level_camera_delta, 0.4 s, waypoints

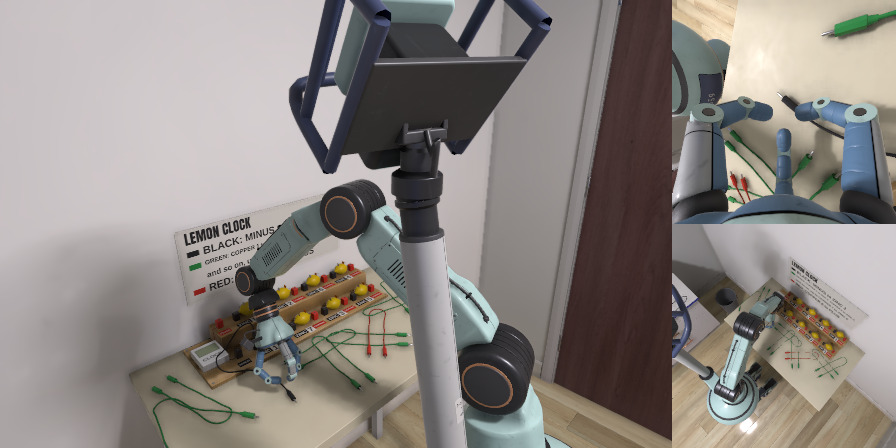R -140 654 751, 30 84 -45, -46 54 71, 28, tips 0 -22 133, 19 11 133, -19 11 133. Base. Camera 697, -1 34 94, 100 4 0

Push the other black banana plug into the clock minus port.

R507537490500497500501t500500500i500500500m499500499
